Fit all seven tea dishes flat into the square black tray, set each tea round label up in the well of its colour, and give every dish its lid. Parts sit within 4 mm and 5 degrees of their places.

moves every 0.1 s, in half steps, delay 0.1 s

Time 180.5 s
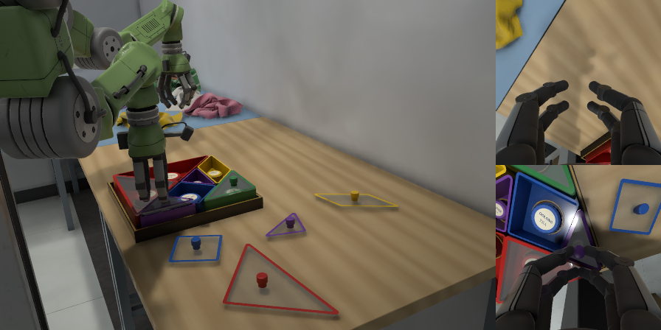C521 R447594452501600500512500401011t518488646i518515646m482505643r482495643e438532375 L440577586500600500592500460030t518523646i518477646m482477647r482523647e408527517

hold
R499502497
hold
Rt500513495i500480492m500489495r500511495
R499500497t500504498i500493497m500496498r500504498
Rt500499500i500501500m500501500r500499500
Rt500499500i500501500m500501500r500499500
Rt500499500i500502500m500502500r500498500
Rt500498500i500502500m500502500r500498500
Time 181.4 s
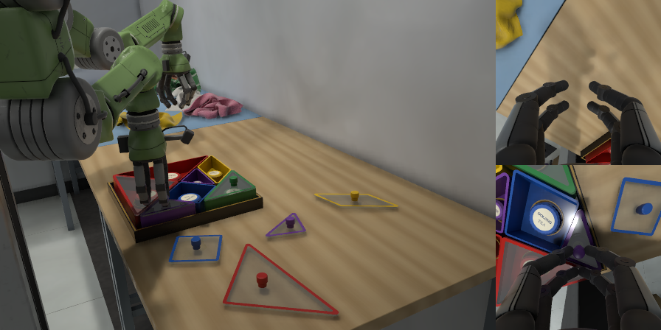C521 R447595452502600500512500401015t519486647i518517647m482507644r482493644e438532375 L440577586500600500592500460030t518523646i518477646m482477647r482523647e408527517

R498498499t500494500i500505500m500507501r500493501
R498486499t500493500i500506500m500511502r500490502
R498472499500502500500i500503500m500511502r500489502
R499458497499512497500r500492502
R502452496499526497500m500505501
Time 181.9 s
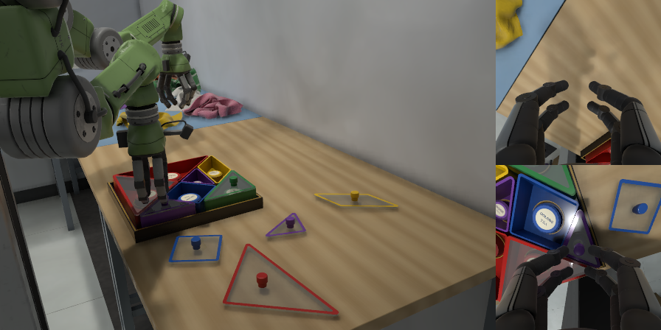C521 R447591452502600500510500401028t519478647i518522647m482518646r482482645e438532375 L440577586500600500592500460030t518523646i518477646m482477647r482523647e408527517

R508456488499552493500r500497501
R517464480498578490500
R524474472497592487500
R526484466498596486500
R527494464501594485500
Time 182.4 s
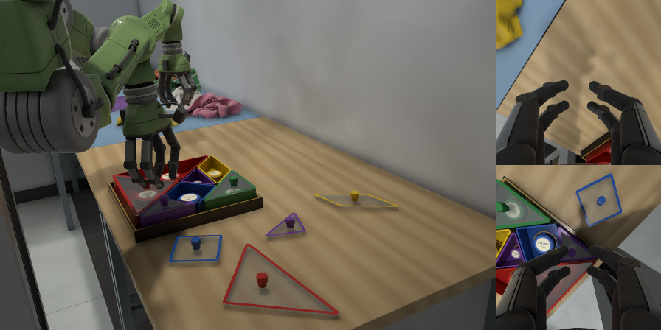C521 R451582448508600496453501412028t519478647i518522647m482521646r482478647e438530374 L440577586500600500592500460030t518523646i518477646m482477647r482523647e408527517

R526496466505594482500
R524498470506592480500
R524500472507590481500
R524500472509590482500
R521500472510588480500
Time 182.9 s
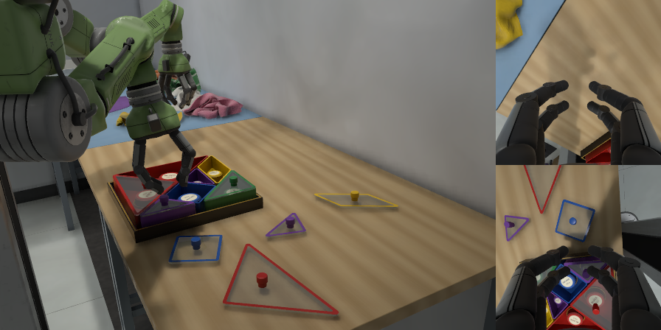C521 R458581440518598491404515476028t519478647i518522647m482522646r482478647e437531370 L440577585500600500592500460030t518523646i518477646m482477647r482523647e408527517

R521500472511586479500
R520500474514582478500
R522500475514580478500
R520502474515580479500
R520504474516578477500
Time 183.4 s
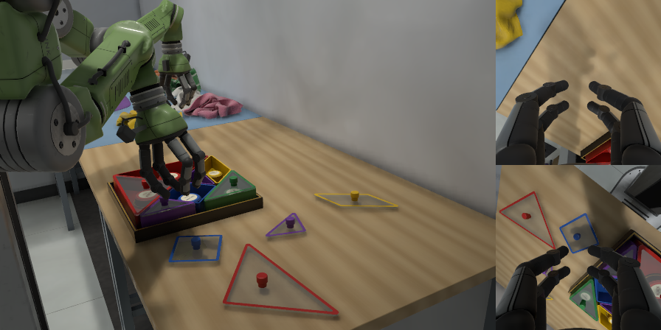C521 R464581433527595485418531549028t519478647i518522647m482522646r482478647e435533367 L440577585500600500592500460030t518523646i518477646m482477647r482523647e408527517

R519504476517576475500
R520506474519574476500
R520508474521574477500
R519514476522572475500
R515520479520572474500
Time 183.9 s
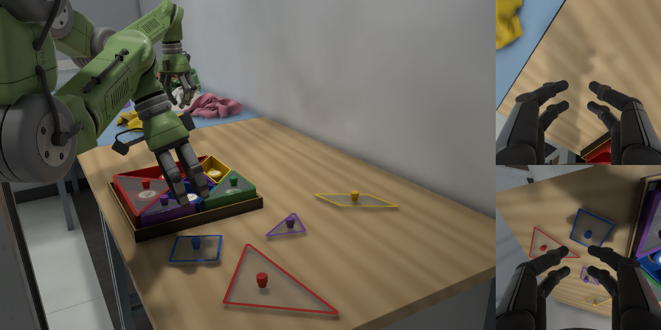C521 R469583427534592480475529592028t519478647i518522647m482522646r482478647e433535364 L440577585500600500592500460030t518523646i518477646m482477647r482523647e408527517

R510528485523570473500
R505534491523566473500
R501538498524562474500
R500540500523558478500
R498546499517542484500
